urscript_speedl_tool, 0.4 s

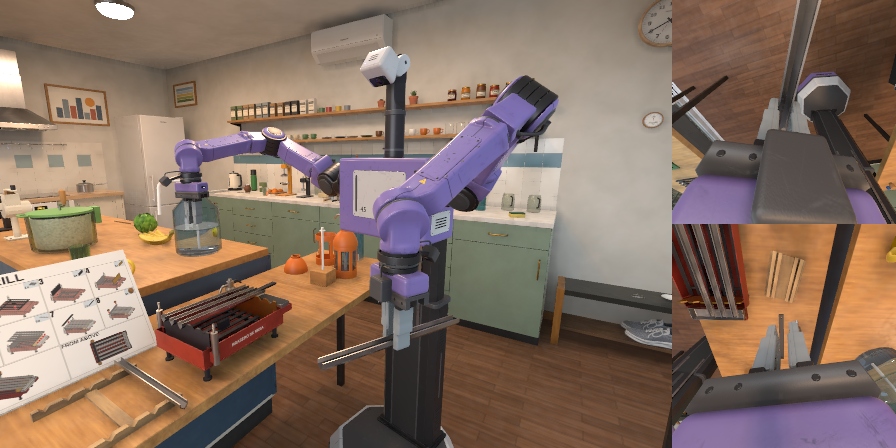R -463 205 1103, 0 100 0, -93 0 36, 16. L 100 305 537, 0 100 0, -49 0 87, 17. Base. Camera 540, 0 20 98, 100 1 0

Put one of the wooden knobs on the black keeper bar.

speedl(in_tool([0.000, 0.000, 0.000, 0.00, 0.00, 0.00]), a=5) # right
rq_move(211) # right
speedl(in_tool([0.001, 0.001, 0.001, 0.00, 0.00, 0.00]), a=5) # left
rq_move(254) # left
set_base([0.000, 0.000, -0.476])
